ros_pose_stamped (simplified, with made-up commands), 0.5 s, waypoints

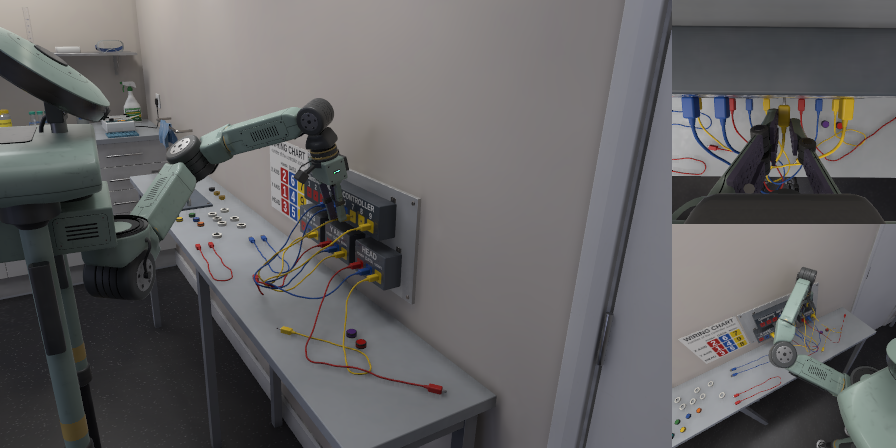R 734 16 256, 26 2 -97, 10 -100 0, 14. Base. Camera 212 -1123 678, 39 86 -34, 91 -41 1
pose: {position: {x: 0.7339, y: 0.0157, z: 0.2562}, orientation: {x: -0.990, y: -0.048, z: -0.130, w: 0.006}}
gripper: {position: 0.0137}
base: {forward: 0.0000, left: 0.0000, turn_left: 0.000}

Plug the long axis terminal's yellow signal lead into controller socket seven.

pose: {position: {x: 0.7480, y: 0.0175, z: 0.2551}, orientation: {x: -0.989, y: -0.051, z: -0.141, w: 0.008}}
gripper: {position: 0.0000}
base: {forward: 0.0001, left: 0.0000, turn_left: 0.000}
